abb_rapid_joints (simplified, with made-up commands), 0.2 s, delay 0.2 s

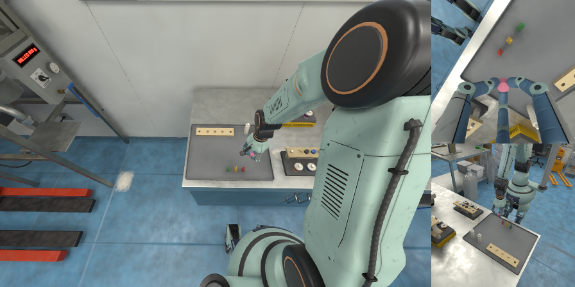R joints -7 26 124 -1 23 -4, 382 50 130, 0 1 -100, 98 20 0, 17, tips 0 -16 146, 14 8 146, -15 8 146. Torso joints 286. Base. Camera 40 212 781, 52 2 -85, 3 -100 0
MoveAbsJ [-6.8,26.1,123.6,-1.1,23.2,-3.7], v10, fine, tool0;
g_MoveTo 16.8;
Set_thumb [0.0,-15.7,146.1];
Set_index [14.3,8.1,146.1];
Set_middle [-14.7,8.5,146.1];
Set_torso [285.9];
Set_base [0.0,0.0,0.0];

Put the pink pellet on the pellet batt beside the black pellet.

MoveAbsJ [6.4,27.8,119.9,1.7,25.2,-19.3], v300, fine, tool0;
g_MoveTo 2.0;
Set_thumb [0.0,-7.7,142.6];
Set_index [4.0,2.6,140.8];
Set_middle [-4.4,3.1,140.8];
